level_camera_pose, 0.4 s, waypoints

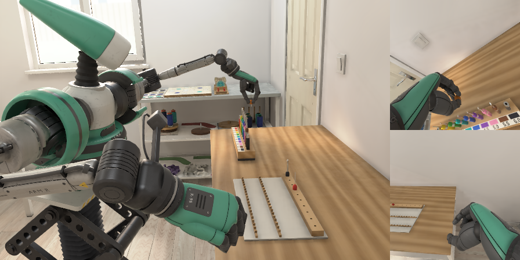R 28 312 500, 16 80 58, 96 1 -27, 13, tips 15 27 124, 15 67 126, 6 44 74, -10 41 66, -21 39 60. L 218 298 1432, 7 100 0, -99 7 -9, 3, tips 15 -38 124, 24 -57 125, 6 -56 125, -10 -43 56, -22 -41 51. Base. Camera 522, -1 28 96, 100 5 0
R507578375516580558596501473013t500500500i500500500m500500500r500500500l500500500 L555574608507600500401507491003t500500500i500500500m500500500r500500500l500500500 B500500500

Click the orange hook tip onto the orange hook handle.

Ri499500500 L550576646506600501404506473000t501484494i498509496m500507497
